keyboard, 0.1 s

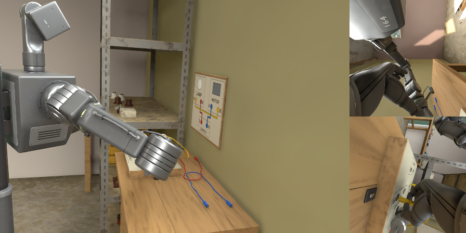R -39 431 1074, 58 54 61, -72 0 69, 0, tips 15 30 90, 15 48 91, 6 38 53, -8 36 47, -18 35 43. L -215 328 999, 80 52 -30, 6 42 91, 81, tips 13 10 103, 18 -89 104, 3 -90 105, -11 -90 102, -24 -88 86. Base. Camera 492, 1 21 98, 100 -7 0

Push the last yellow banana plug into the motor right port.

R> f2
